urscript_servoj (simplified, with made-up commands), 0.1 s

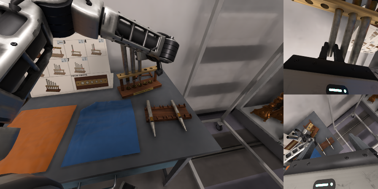R joints 143 25 -86 78 -75 105 -124, 428 -111 1279, 57 0 -82, 0 -100 0, 110. L joints 120 13 -125 89 54 -96 -63, 601 189 1036, 68 67 -28, -70 71 0, 19. Torso joints 309. Base. Camera 121 26 1192, 73 23 -64, 30 -95 0
right: servoj([2.5022, 0.4364, -1.4931, 1.3654, -1.3142, 1.8353, -2.1688])
right: rq_move(0)
left: servoj([2.0973, 0.2247, -2.1855, 1.5555, 0.9354, -1.6782, -1.1055])
left: rq_move(210)
set_torso([0.309])
set_base([0.000, 0.000, 0.0000])

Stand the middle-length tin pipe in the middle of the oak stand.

left: servoj([2.0700, 0.2216, -2.1942, 1.5591, 0.9187, -1.6788, -1.0788])
left: rq_move(219)
set_base([0.000, 0.000, 0.0001])
